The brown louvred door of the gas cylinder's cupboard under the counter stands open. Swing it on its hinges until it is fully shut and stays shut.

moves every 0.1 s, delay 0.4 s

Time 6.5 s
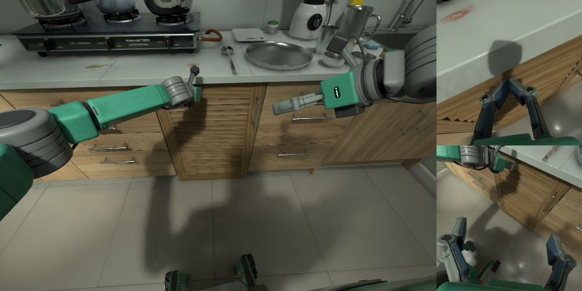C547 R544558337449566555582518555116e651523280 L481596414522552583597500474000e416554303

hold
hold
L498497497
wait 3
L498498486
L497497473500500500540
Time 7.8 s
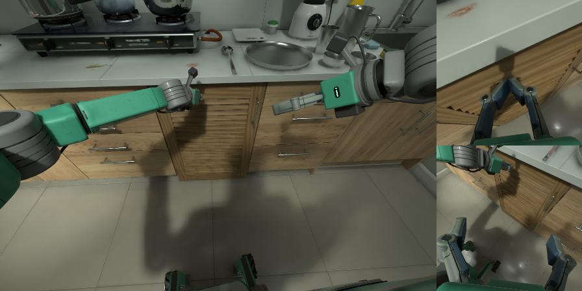C547 R544558337449566555582518555116e651523280 L480596407522552583597500474000e410554302

L497488469497500501540
L498492483499500500540
L499496494499500500540
L500499499499500500523
hold
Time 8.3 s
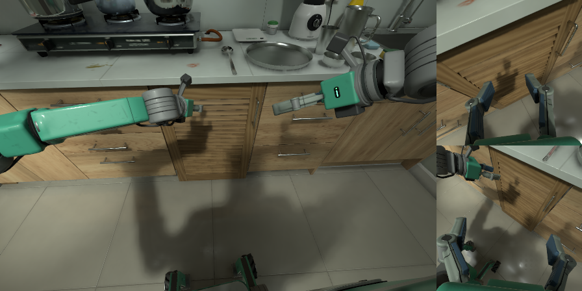C547 R544558337449566555582518555116e652523280 L477590382521556580597500474062e393552297

hold
hold
hold
hold
hold
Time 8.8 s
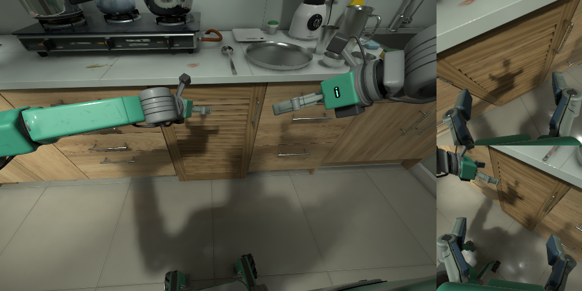C547 R544558337449566555582518555116e652523280 L477589380521557579597500474116e391551297

hold
hold
hold
hold
hold
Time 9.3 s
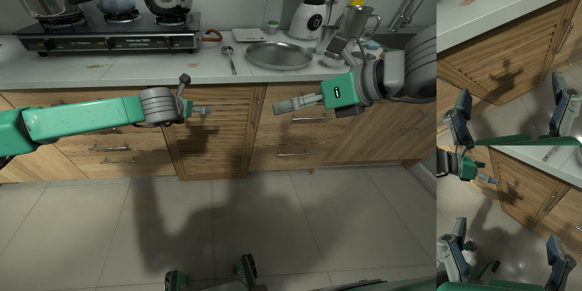C547 R544558337449566555582518555116e652523280 L477589380521557579597500474116e391551297

hold
hold
hold
hold
hold
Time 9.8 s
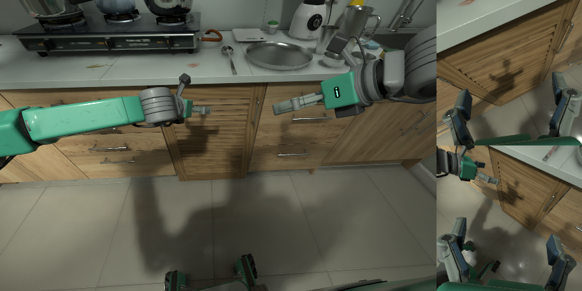C547 R544558337449566555582518555116e652523280 L477589380521557579597500474116e391551297

done
